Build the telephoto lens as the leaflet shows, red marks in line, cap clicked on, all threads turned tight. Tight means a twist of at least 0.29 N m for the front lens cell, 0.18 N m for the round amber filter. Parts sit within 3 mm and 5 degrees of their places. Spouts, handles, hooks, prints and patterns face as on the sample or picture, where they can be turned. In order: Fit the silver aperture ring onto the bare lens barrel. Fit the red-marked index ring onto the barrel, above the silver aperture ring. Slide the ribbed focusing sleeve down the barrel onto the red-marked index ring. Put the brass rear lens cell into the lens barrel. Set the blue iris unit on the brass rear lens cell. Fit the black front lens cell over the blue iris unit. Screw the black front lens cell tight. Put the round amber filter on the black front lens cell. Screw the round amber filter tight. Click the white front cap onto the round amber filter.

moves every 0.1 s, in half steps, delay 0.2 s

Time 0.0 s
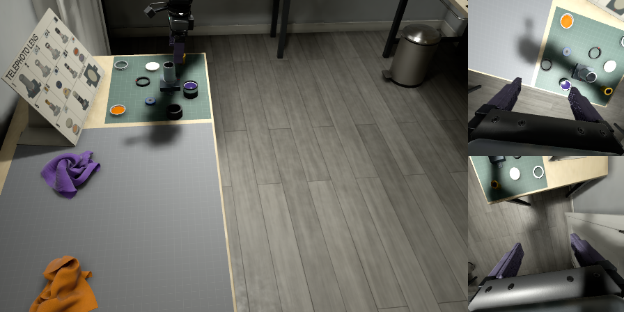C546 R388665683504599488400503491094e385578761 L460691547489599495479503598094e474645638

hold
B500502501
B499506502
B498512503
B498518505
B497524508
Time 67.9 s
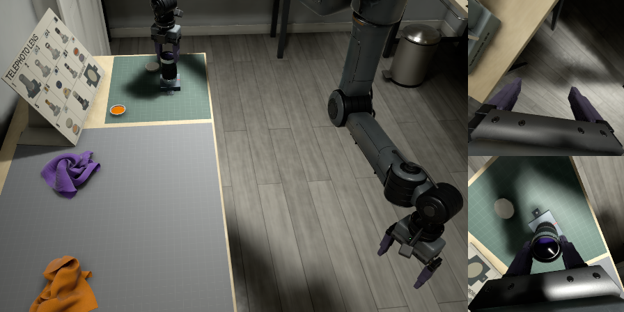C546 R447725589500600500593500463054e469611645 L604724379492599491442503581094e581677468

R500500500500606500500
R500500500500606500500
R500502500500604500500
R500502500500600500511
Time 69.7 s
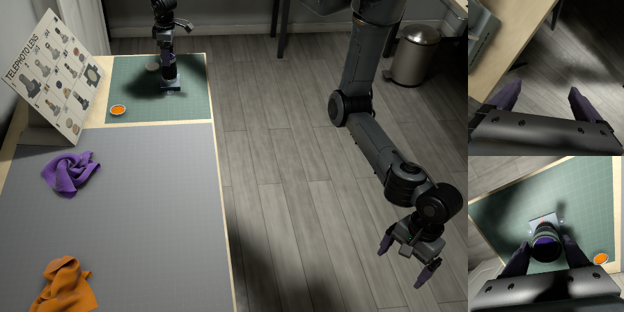C546 R447725589500600500504500400065e470612645 L604724379492599491442503581094e581677468

R502500501500394500500
R502500501500394500500
R500500500500396500500e493494495
R500500500500396500500
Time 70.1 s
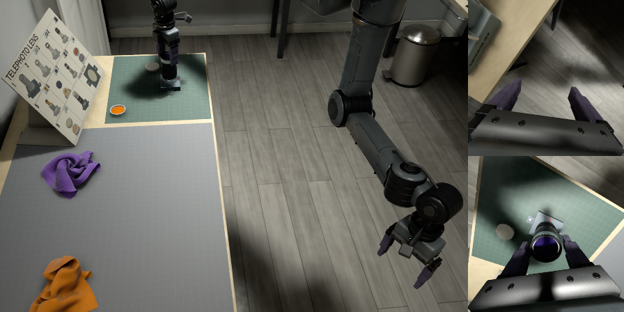C546 R447725589500600500574500433065e469611645 L604724379492599491442503581094e581677468

R497500501500394500500
R502500501500394500500
R500500500500394500500
R500500500500396500500
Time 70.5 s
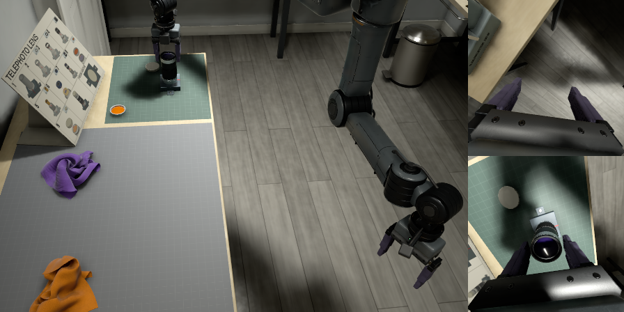C546 R447725589500600500600500508065e469610645 L604724379492599491442503581094e581677468

R500500500500396500500
R500500500500396500500
R500500500499394502500
R500500500499394502500
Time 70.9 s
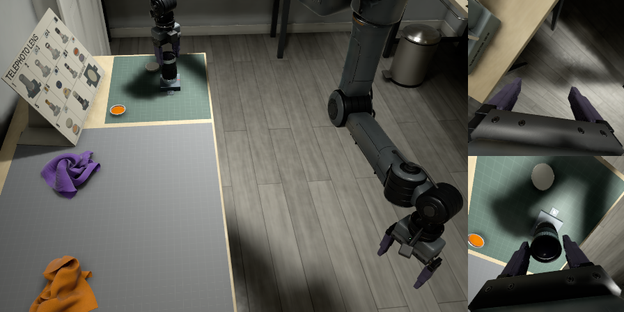C546 R447725589501600500563500578065e468610645 L604724379492599491442503581094e581677468

R500500500500396500500
R500500500500396500500
R500500500500396500500e493494495
R500500500500394500500
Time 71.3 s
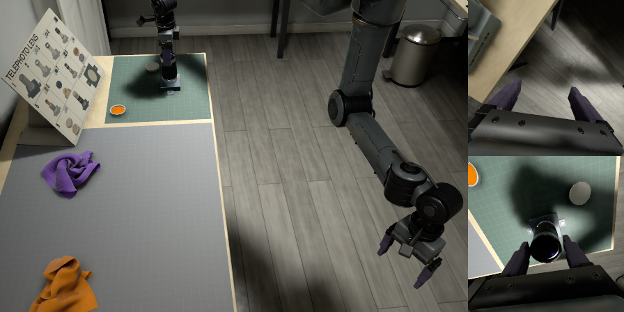C546 R447725589500600500496500600065e468610645 L604724379492599491442503581094e581677468

R498500499500394500500
R502500501500396500500
R500500500500396500500
R499500502500394500500
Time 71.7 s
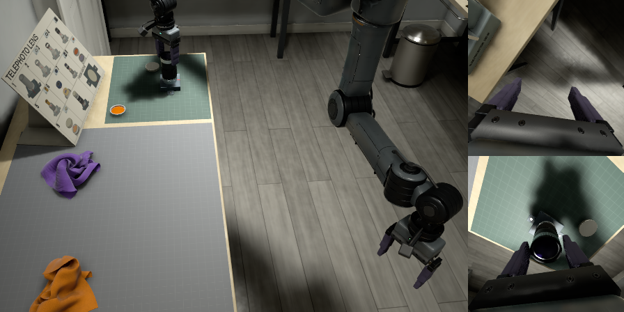C546 R447725589500600500419500558065e467609644 L604724379492599491442503581094e581677468

R500500500500394500500
R500500500500400500500
R500500500500424500500
R500500500500452500492
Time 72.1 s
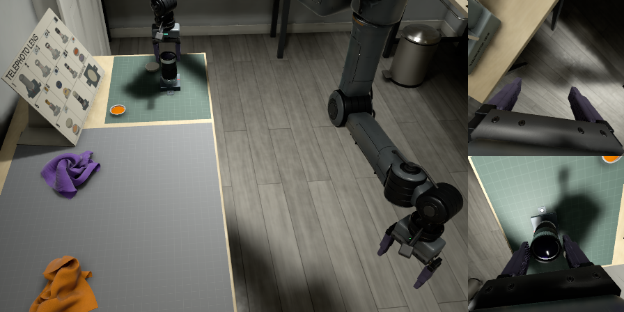C546 R447725589500600500402500481065e467609644 L604724379492599491442503581094e581677468

R500500500500476500500
R500500500500490500500
R500500500500496500500
R500500500500504500500
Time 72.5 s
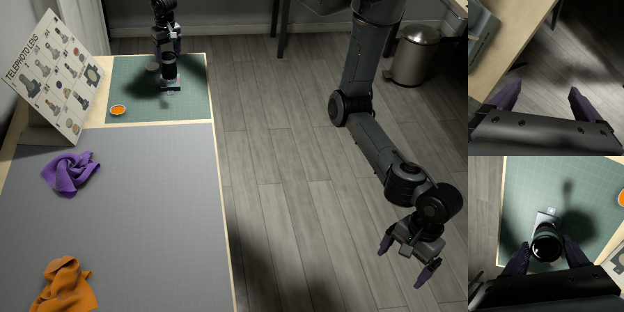C546 R447725589500600500418500443065e467609644 L604724379492599491442503581094e581677468

R500500500500526500492
R500500500500550500500
R500500500500576500500
R500500500500596500500
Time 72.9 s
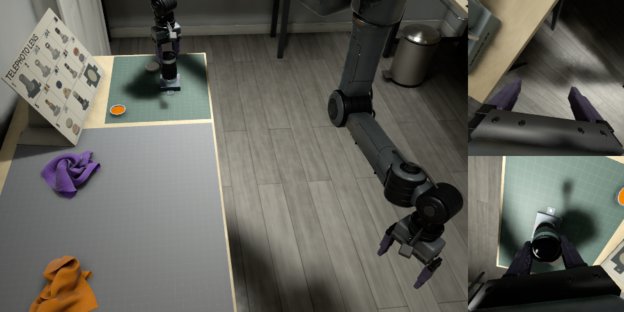C546 R447725589500600500416500445054e467609644 L604724379492599491442503581094e581677468

R500500500500604500492e499496502
R500500500500606500500
R500500500500606500500
R500500500500606500500
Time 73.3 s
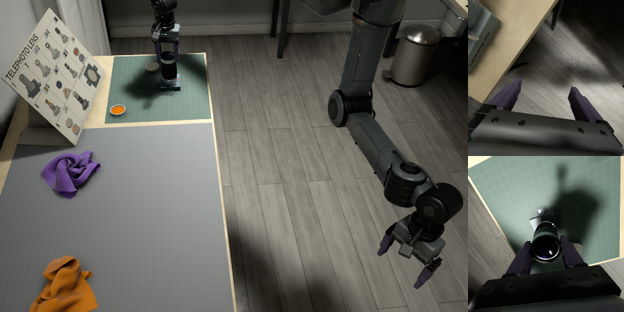C546 R447725589500600500400500504054e467609644 L604724379492599491442503581094e581677468

R500500500500606500500
R500500500500606500500
R500500500500606500500
R500500500500606500500
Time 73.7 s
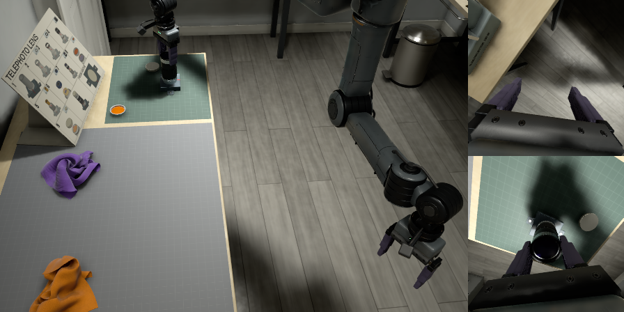C546 R447725589500600500435500576054e468610644 L604724379492599491442503581094e581678468

R500500500500606500500
R500500500500606500500
R500500500500606500500e498496499
R500500500500606500500
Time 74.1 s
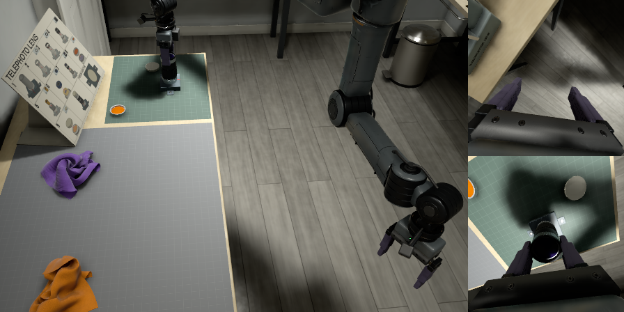C546 R447725589500600500521500598054e468611645 L604724379492599491442503581094e581678468

R500500500500606500500
R500500500500606500500
R500500500500606500500
R500500500500606500500
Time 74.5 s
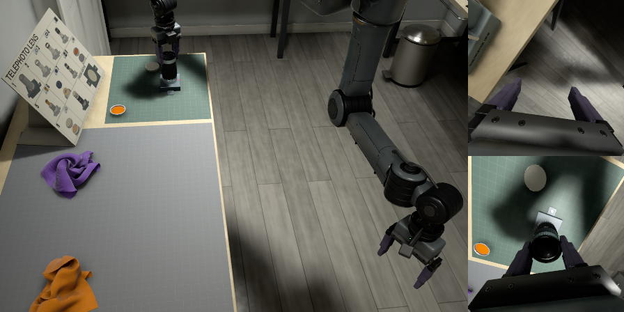C546 R447725589500600500586500552054e468610645 L604724379492599491442503581094e581677468

R500500500500606500500
R500500500500606500500
R500500500500606500500
R500500500500604500500
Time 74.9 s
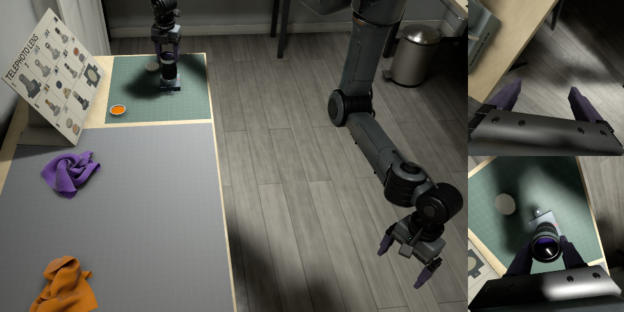C546 R447725589500600500596500473054e469611645 L604724379492599491442503581094e581677468

R500500500500606500500
R500500500500606500500e496496499
R500500500500606500500
R500500500500600500511
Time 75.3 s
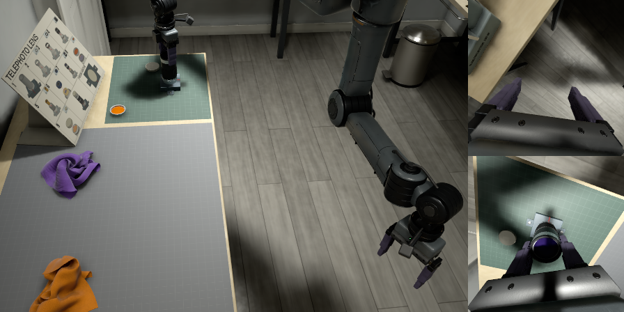C546 R447725589500600500546500411054e470612645 L604724379492599491442503581094e581677468

R500500500500576500500
R500500500500548500500
R500500500500524500500
hold
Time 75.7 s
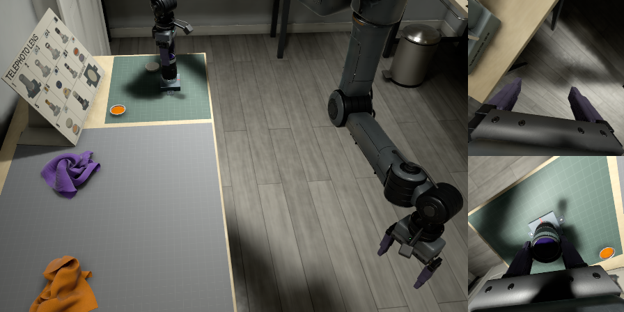C546 R447725589500600500482500402054e469612645 L604724379492599491442503581094e581677468

hold
hold
hold
R500500500500474500500
R500500500500446500500
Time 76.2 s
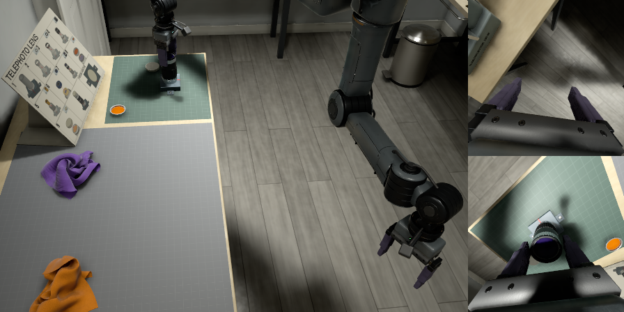C546 R447725589500600500467500406065e469612645 L604724379492599491442503581094e581677468

R500500500500422500500
R500500500500404500500
R500500500500396500500
R500500500500394500500
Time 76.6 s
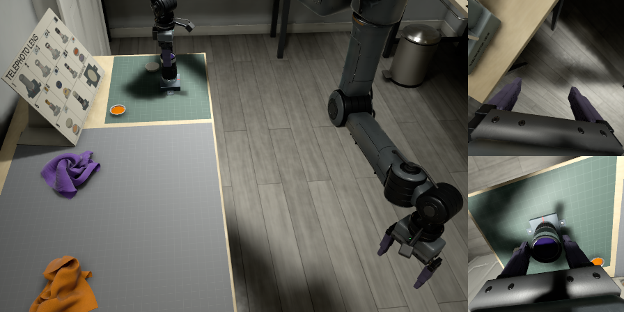C546 R447725589500600500513500401065e469612645 L604724379492599491442503581094e581677468

R500500500500396500500
R500500500500396500500
R500500500500396500500
R500500500500396500500
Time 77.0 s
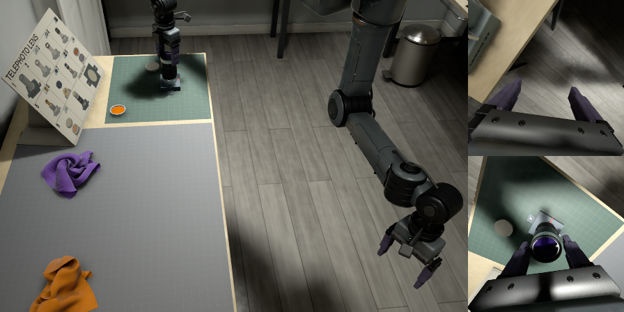C546 R447725589500600500581500441065e469612645 L604724379492599491442503581094e581677468

R500500500500394500500e494492498
R500500500500394500500
R498498499500396500500
R500500500500396500500
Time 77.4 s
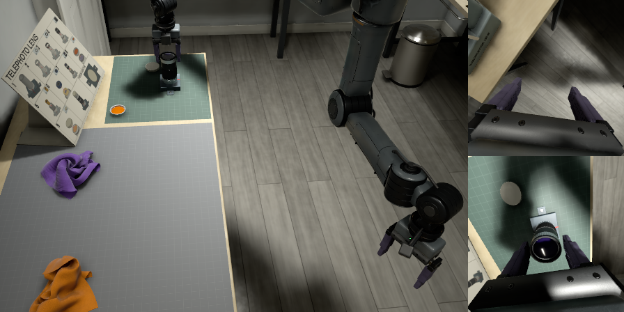C546 R447725589500600500600500508065e469611645 L604724379492599491442503581094e581677468

R500500500500394500500
R500500500500400500500
R500500500500424500500
R502500501500452500492
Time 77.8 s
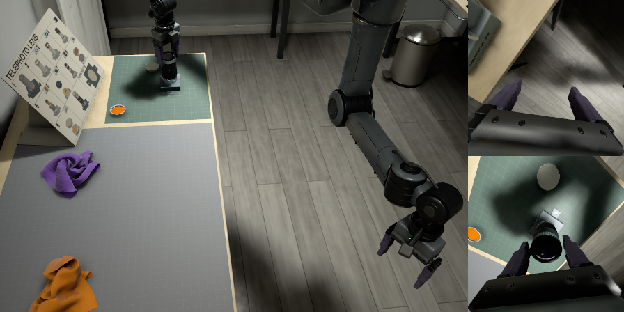C546 R447725589500600500555500583065e468610644 L604724379492599491442503581094e581677468

R500500500500474500500
R500500500500488500500
hold
R500500500500504500500
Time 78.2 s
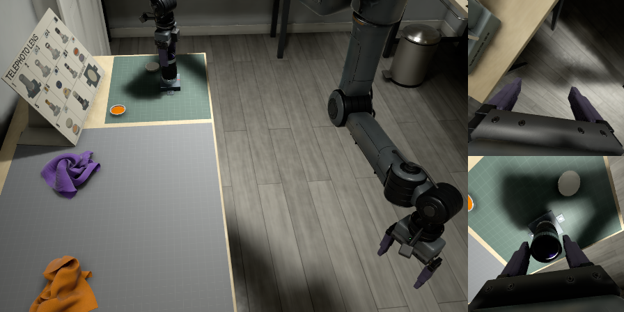C546 R447725589500600500525500597065e468610644 L604724379492599491442503581094e581677468

R500500500500526500500
R500500500500550500492
R500500500500570500500
R500500500500584500500
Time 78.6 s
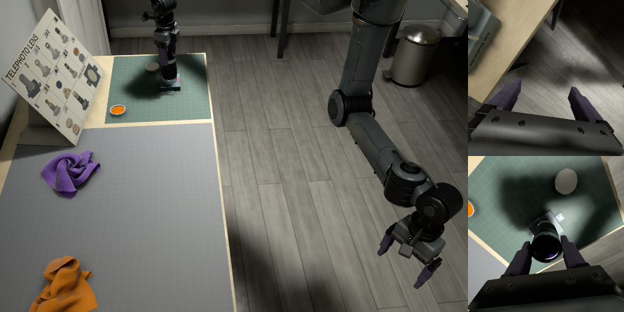C546 R447725589500600500537500593054e468611644 L604724379492599491442503581094e581677468

R500500500500590500500
R500500500500590500492
R500500500500590500500
R500500500500590500500e498498499
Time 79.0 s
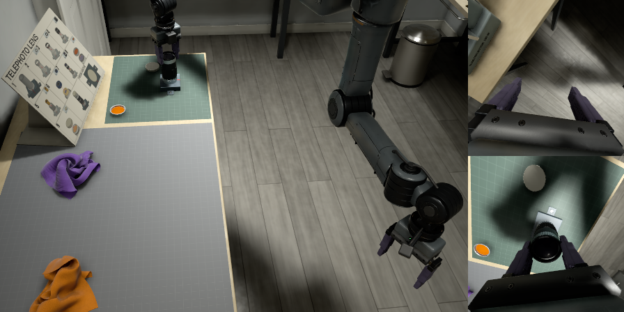C546 R447725589500600500585500552054e469611645 L604724379492599491442503581094e581677468

R500500500500588500500
R500500500500588500500
R500500500500590500500
R500500500500586500500
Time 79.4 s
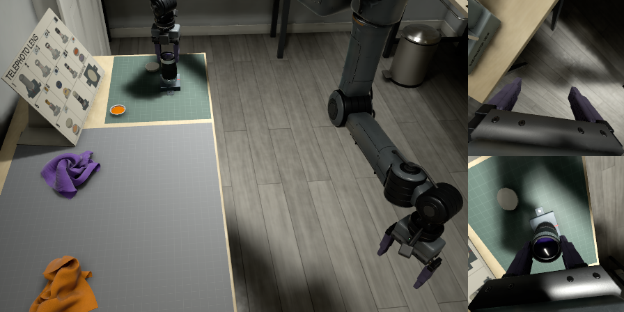C546 R447725589500600500600500494054e469611645 L604724379492599491442503581094e581678468

R500500500500568500500
R500500500500544500500
R500500500500524500500
hold
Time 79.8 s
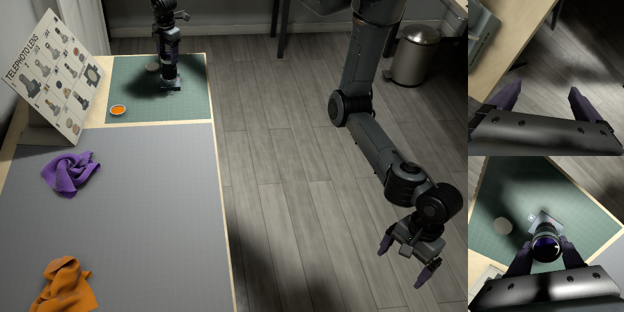C546 R447725589500600500576500435054e469611645 L604724379492599491442503581094e581677468

hold
R500500500500502500517
hold
hold
hold
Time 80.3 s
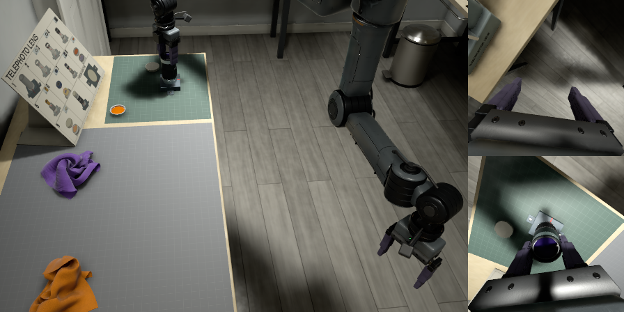C546 R447725589500600500572500431054e469611645 L604724379492599491442503581094e581677468

hold
hold
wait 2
R498488499500490500500
R497476497500478500500
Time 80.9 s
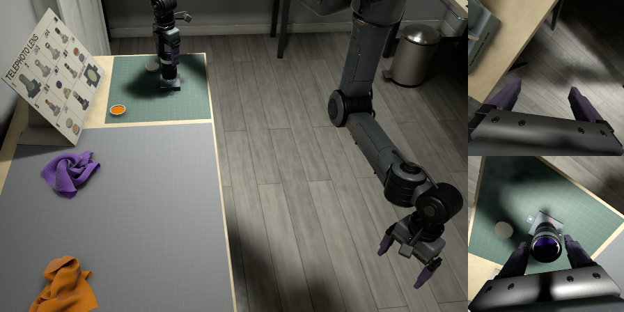C546 R447725589500600500572500430071e469611645 L604724379492599491442503581094e581677468

R486460488500458500500
R473450472500436500500
R454468453502422501500e468512468
R439492439500414500500e454528447
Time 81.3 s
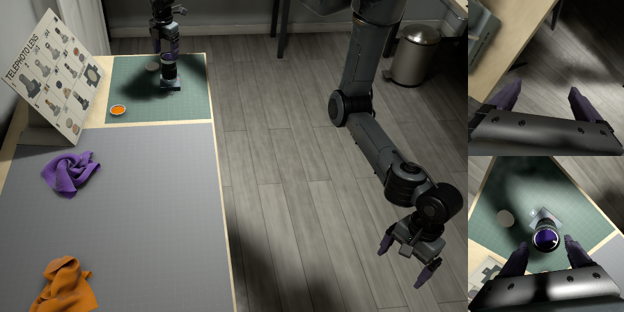C546 R446720588500600499583500445071e469610646 L604724379492599491442503581094e581677468

R434514433500412500500e453538436
R436530435500410500500e455540430
R439540437500410500500e457538424
R440546439500410500500
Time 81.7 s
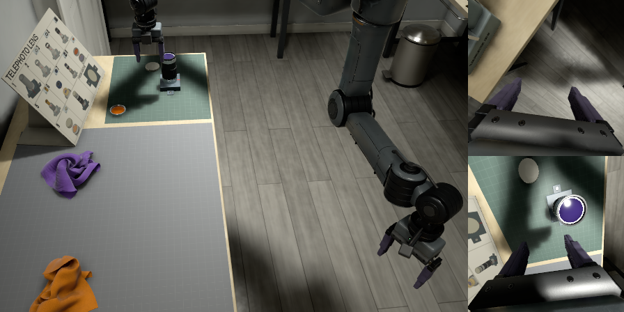C546 R432718574500600500599500514071e461615635 L604724379492599491442503581094e581677468

R441550442499410502500
R443552443499410502500
R446556446499410502500
R446558446499412502500
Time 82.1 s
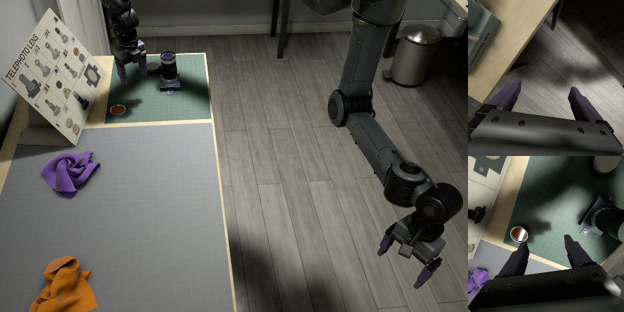C546 R419729560501600500567500574071e452623618 L604724379492599491442503581094e581677468

R454558453499420502500
R463554463499430502500
R474540479501448503500
R487526490501468503500
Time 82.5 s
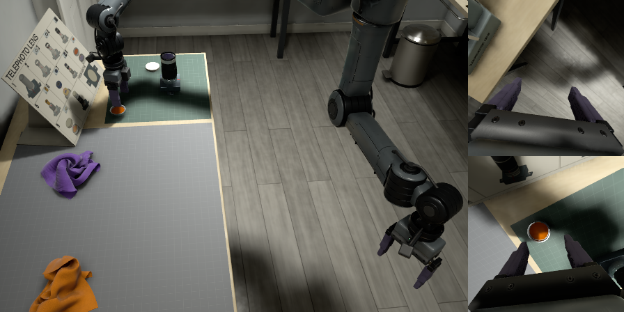C546 R408741549501600500509500600071e448629596 L604724379492599491442503581094e581677468

R494514498500486500500
hold
hold
hold
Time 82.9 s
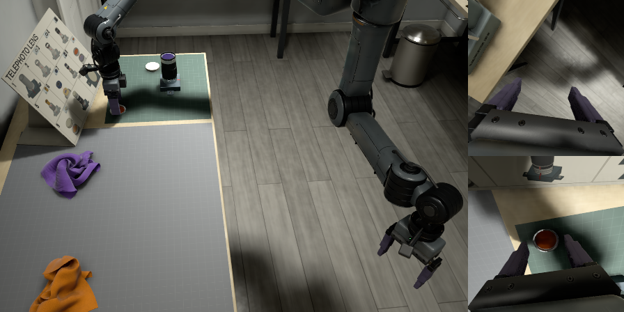C546 R405746546501600500488500599071e448631586 L604724379492599491442503581094e581677468

hold
R500508500
R500518500
R502522501
R503520499500500500460
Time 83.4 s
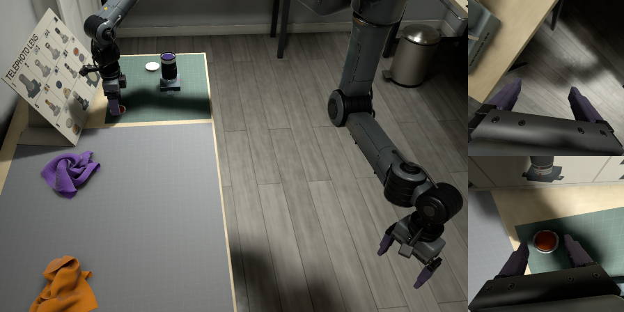C546 R405748547500600500488500599071e448632586 L604724379492599491442503581094e581677468

R500512500499500502460
R500506500499500502460
hold
R500502500500500500460
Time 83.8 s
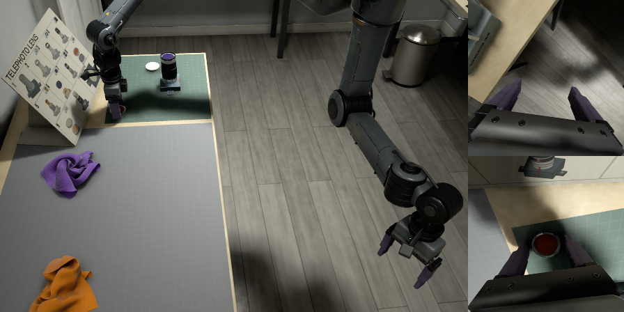C546 R405751546500600500488500599071e449634583 L604724379492599491442503581094e581677468

R500500500500500500490
R500500500500500500490
R500500500500500500490
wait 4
R503488503500490500500
R506476507500480500500
R509466515501472498500
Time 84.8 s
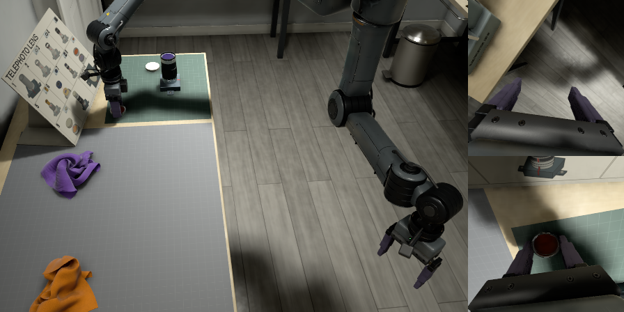C546 R405751547500600499488501599053e449634584 L604724379492599491442503581094e581677468

R517462518501466498500
R521462522500464500500e487460549
R524464525500462500500
R524466525500462500500
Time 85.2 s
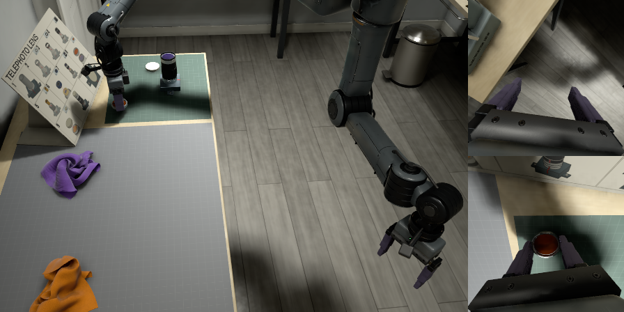C546 R408744549500600500468500595053e447629592 L604724379492599491442503581094e581677468

R526466526500464500500
R528468526501464498500
R529468529501460498500
R537460537500450500500
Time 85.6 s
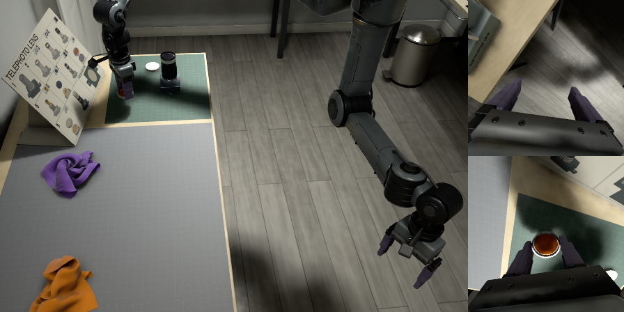C546 R413737555499600500442500582053e446620603 L604724379492599491442503581094e581677468

R547450549500438500500
R558446560501428498500
R563444564501422498500
R564446565499420497500
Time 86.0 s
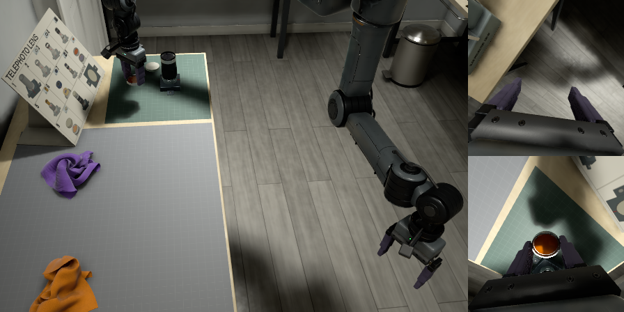C546 R422727563499600500415499553053e448612616 L604724379492599491442503581094e581677468

R568452566501420498500
R569460569500422500500
R565472563500426500500
R548500547501442498500
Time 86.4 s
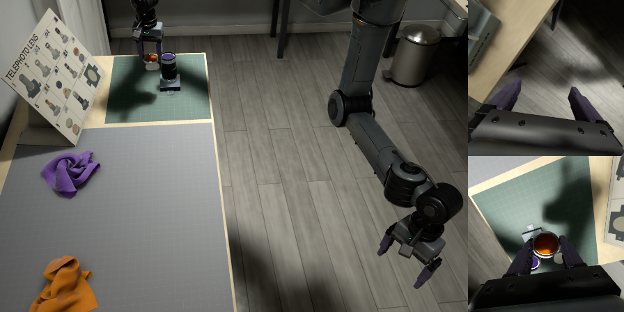C546 R436715578500600500400500494053e457603635 L604724379492599491442503581094e581677468

R526522528501462498500
R511524511500482500500
R504518501
R500510500
